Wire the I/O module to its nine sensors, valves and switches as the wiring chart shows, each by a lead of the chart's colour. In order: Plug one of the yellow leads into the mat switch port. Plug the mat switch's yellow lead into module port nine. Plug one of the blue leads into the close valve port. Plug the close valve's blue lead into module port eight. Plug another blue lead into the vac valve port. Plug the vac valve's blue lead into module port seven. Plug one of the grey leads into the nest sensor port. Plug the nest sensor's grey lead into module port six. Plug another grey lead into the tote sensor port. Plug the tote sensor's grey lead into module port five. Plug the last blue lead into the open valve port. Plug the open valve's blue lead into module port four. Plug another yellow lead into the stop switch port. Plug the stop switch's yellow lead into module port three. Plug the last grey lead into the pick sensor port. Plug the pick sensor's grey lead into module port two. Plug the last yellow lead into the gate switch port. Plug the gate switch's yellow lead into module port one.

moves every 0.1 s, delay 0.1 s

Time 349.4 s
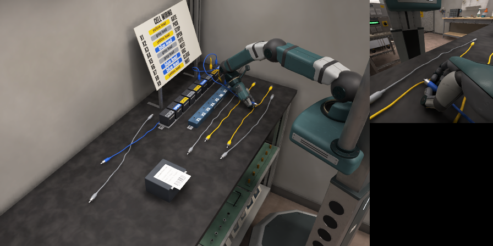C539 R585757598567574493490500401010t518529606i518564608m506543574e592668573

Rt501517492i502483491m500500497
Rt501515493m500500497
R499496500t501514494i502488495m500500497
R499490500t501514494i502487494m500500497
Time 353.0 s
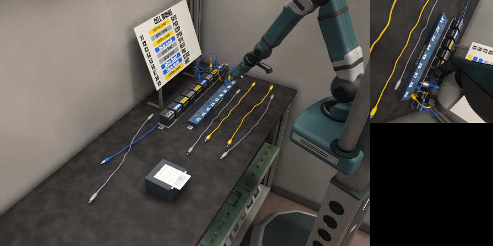C539 R561715604510562578408535484001t513535606i520556607m506545563e612595536

R473512520514505524500
R469522529513504522500
R470529532510503517500
R476532529507503512500
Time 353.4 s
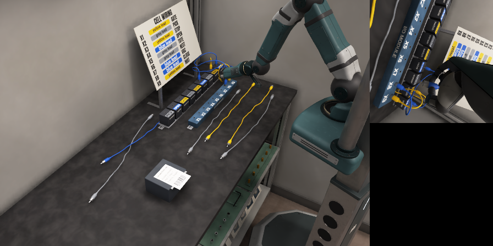C539 R549722615499549587400507495000t513535606i520556607m506545563e600609548

R485531522504502507500
R492531515502501503500
R497530511501501501500
R500527508
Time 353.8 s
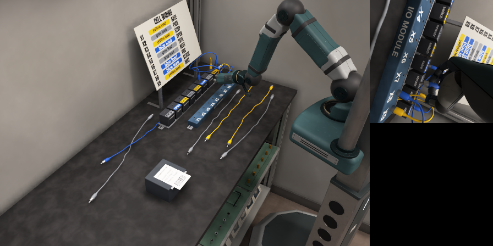C539 R544735623498546589400500497000t513535606i520556607m506545563e594624557

R501517504t503512494i501489493m500500499
R501506500500500500500t503508496i500492495
Rt503506497i500494496
Ri501493496
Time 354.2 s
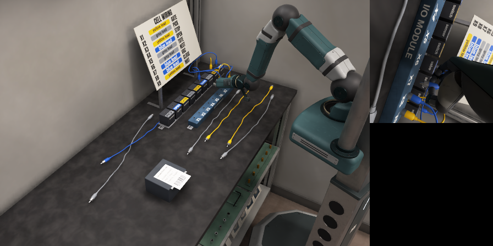C539 R545739624498545589400500498001t513535606i518557607m507545562e592627559

hold
hold
hold
hold
